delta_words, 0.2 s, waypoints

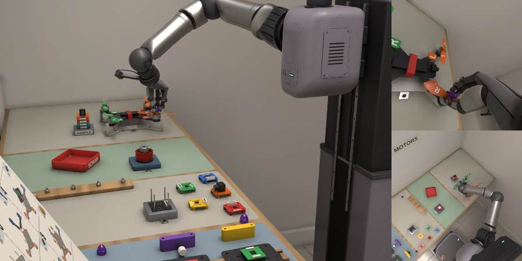R -131 448 1612, 0 100 0, 47 0 88, 11, tips 14 28 104, 20 52 105, 4 51 105, -8 36 47. Base. Camera 523, 0 31 95, 100 1 0

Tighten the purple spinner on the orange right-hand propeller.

R right 1 up 1 away 1 ccw 2 close 2t500500500i500500500r500500500 B500500500
